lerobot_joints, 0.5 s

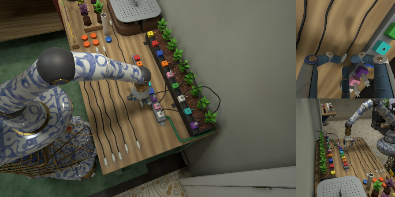R joints 20 41 19 97 -14 42 7, 561 -40 48, 5 6 -100, 100 -4 5, 26, tips 0 -21 132, 19 11 132, -18 11 133. Torso joints 505. Base. Camera 379 -404 929, 23 36 -90, 93 -35 9
{"j1.pos": 20.5, "j2.pos": 40.8, "j3.pos": 19.4, "j4.pos": 97.0, "j5.pos": -13.6, "j6.pos": 42.1, "j7.pos": 6.7, "grip.pos": 18, "thumb_x.pos": 0.0, "thumb_y.pos": -20.6, "thumb_z.pos": 132.3, "index_x.pos": 18.7, "index_y.pos": 10.8, "index_z.pos": 132.4, "middle_x.pos": -18.1, "middle_y.pos": 10.6, "middle_z.pos": 132.6, "t1.pos": 505.0, "forward.pos": 0.0, "left.pos": 0.0, "turn_left.pos": 0.0}

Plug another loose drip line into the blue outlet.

{"j1.pos": 16.4, "j2.pos": 43.4, "j3.pos": 16.9, "j4.pos": 94.3, "j5.pos": -16.9, "j6.pos": 44.7, "j7.pos": 8.3, "grip.pos": 18, "thumb_x.pos": 0.0, "thumb_y.pos": -21.4, "thumb_z.pos": 132.1, "index_x.pos": 19.2, "index_y.pos": 10.9, "index_z.pos": 132.5, "middle_x.pos": -17.9, "middle_y.pos": 10.5, "middle_z.pos": 132.4, "t1.pos": 505.0, "forward.pos": 0.0, "left.pos": 0.1, "turn_left.pos": 0.0}
